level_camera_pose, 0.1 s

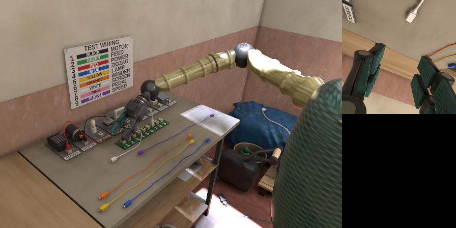R -165 643 944, -48 60 -64, 84 10 -53, 51. Base. Camera 773, 4 50 87, 100 -7 0
R459661486452560436584510447051 B500500500

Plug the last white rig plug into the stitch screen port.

R454666482447552434579503439055
